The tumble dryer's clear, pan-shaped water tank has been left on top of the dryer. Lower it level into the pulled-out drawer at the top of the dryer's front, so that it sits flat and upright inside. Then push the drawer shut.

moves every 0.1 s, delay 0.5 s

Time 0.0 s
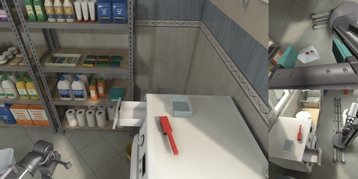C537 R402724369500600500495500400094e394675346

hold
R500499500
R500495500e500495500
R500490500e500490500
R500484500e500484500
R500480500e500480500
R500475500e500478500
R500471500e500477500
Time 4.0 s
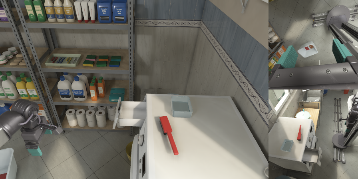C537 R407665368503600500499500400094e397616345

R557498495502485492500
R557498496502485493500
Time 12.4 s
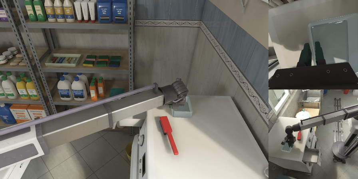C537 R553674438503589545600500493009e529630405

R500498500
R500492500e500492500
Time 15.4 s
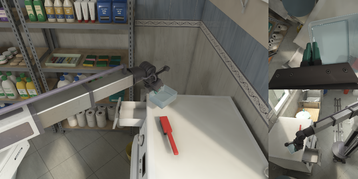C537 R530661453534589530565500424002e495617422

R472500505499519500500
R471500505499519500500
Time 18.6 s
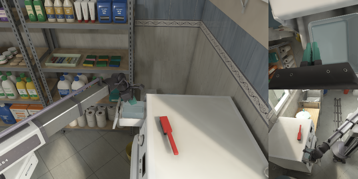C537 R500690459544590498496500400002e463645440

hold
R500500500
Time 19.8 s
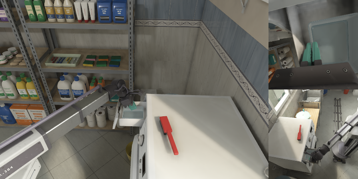C537 R500700459546589498496500400002e462656440

R500498500
R500492500e501492500
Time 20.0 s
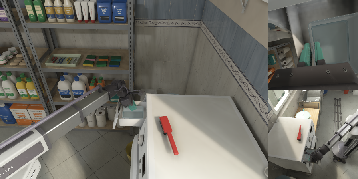C537 R501700459546589498496500400016e462656440

R500483500e500484500
R500476500e499478500
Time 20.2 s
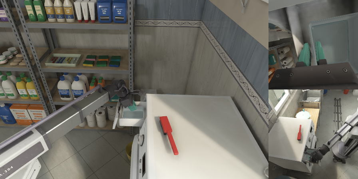C537 R500700459546589498496500400016e462656440

R500471500e498476500
R500470500e498477500
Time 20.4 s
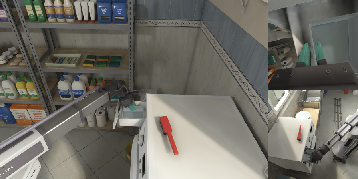C537 R501700459546589498496500400016e462656440

R500472500e499477500
R500477500e502477500
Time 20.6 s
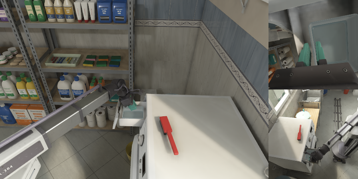C537 R501698459546589498496500400016e462655440

R500485500e503484500
hold
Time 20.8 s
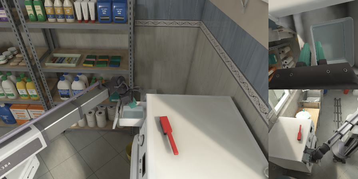C537 R501693459546589498496500400016e462651440

hold
R498501500
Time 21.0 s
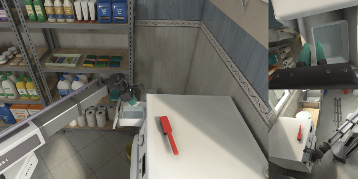C537 R501687459547588498496500400016e462646440

R488501498500500501500
R474502495500500502500
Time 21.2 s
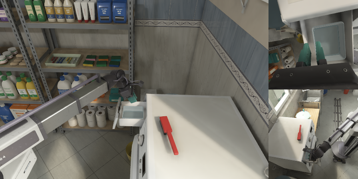C537 R501683459546589498496500400016e462640440

R459502493500500503500
R451502491500500504500
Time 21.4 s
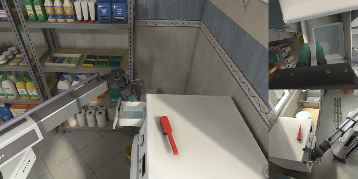C537 R501682459546589498496500400016e462639440

R451502491
R456502492500500502500
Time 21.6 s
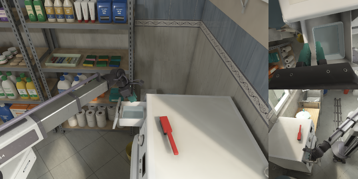C537 R500682459545589498496500400016e462639440

R466501494
R475501495
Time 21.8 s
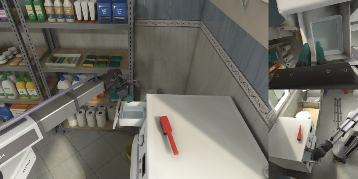C537 R493683457544590498496500400016e458639439

R484500497
R490500498
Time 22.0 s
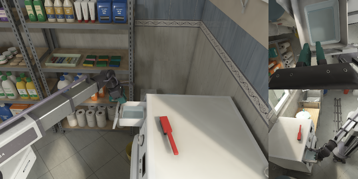C537 R483683456542591498496500400016e450639437

hold
hold
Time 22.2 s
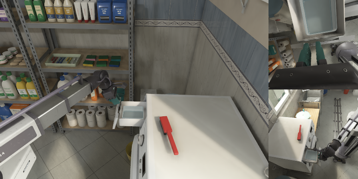C537 R474683454541591498496500400016e442639435

hold
R500503500
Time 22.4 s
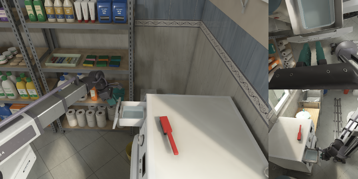C537 R470683453541591498496500400016e437639433

R500509500e501509500
R500518500e501517500
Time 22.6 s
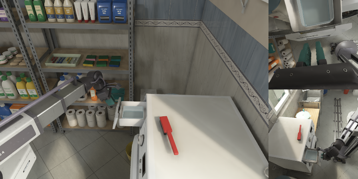C537 R468683453541591498496500400016e435639433

R500523500e501522500
R500524500e500523500
R500519500e500519500
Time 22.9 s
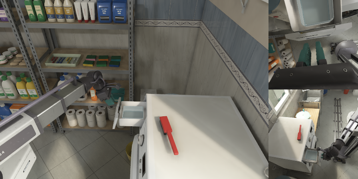C537 R468683453541591498496500400016e435639433

R500510500
hold
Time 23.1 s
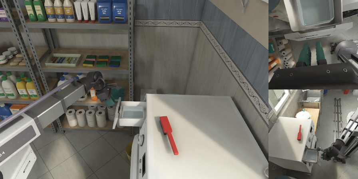C537 R468685453541591498496500400016e435640433

hold
hold
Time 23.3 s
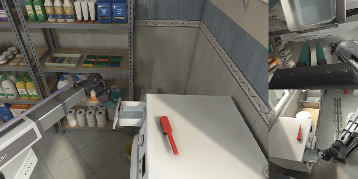C537 R468690453541591498496500400016e435645433

hold
R507500500
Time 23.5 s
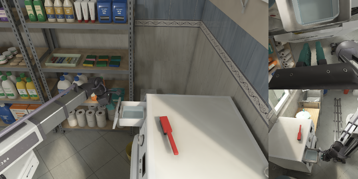C537 R468694453541591498496500400016e435649433

R514500500
R524500500
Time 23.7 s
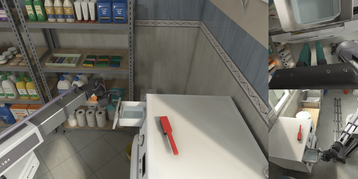C537 R468695453541591498496500400016e435650433

R530499499500500499500
R535499499
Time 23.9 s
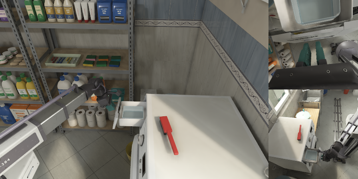C537 R468695453541591498496500400016e435650433

R538499499500500499500
R538499499500500499500
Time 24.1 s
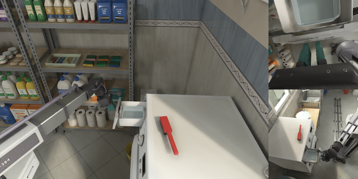C537 R470694453541591498496500400016e435650433

R538499499
R537499499500500499500
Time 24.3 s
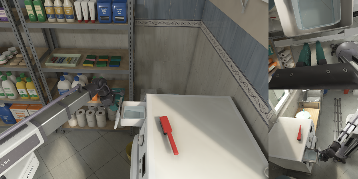C537 R475694453541591498496500400016e439650433

R537499499
R534499499500500499500
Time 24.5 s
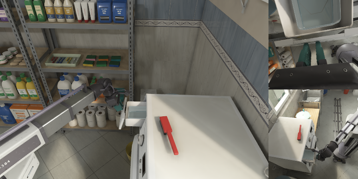C537 R482694452541591498496500400016e445650433

R528499500
R521499500
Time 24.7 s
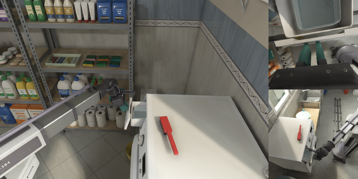C537 R490694452542591498496500400016e452650434

R516499500
R510499500
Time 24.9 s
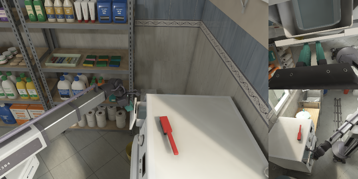C537 R497694452542591498496500400016e459650434

R507500500
R504500500
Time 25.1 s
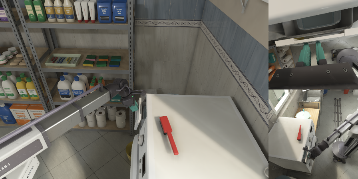C537 R504694452542591498496500400016e465650434

R504500500
hold
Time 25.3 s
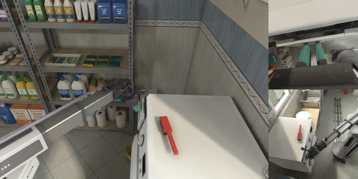C537 R508694452542591498496500400016e469650434

R502500500
R502500500
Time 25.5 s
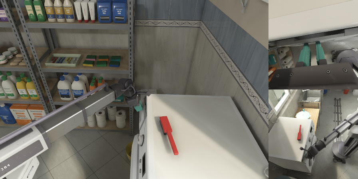C537 R510694452542591498496500400016e471650435

hold
R502500500
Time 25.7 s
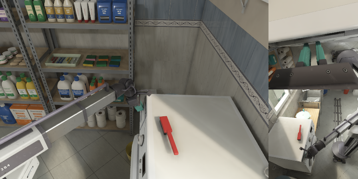C537 R510694452542591498496500400016e472650435

R502500500
hold
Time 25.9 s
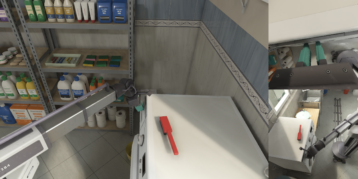C537 R511694452542591498496500400016e473650435

R503500500
hold
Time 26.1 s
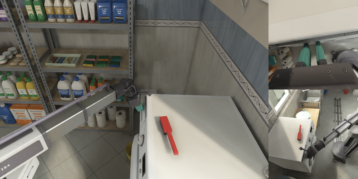C537 R511694452543591498496500400016e473650435

hold
R492501500500500500540
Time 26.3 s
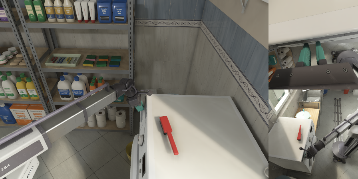C537 R511694452542591498496500400016e473650435

R480501501500500500540
R466501502500500500540
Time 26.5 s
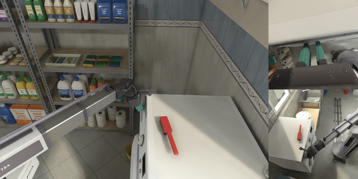C537 R511694452542591498496500400016e473650435

R457500502500500500540
R457501501500500501540
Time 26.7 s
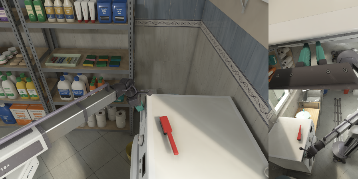C537 R511694452542591498496500400016e473650435

R463500501500500501540
R471500501500500501540
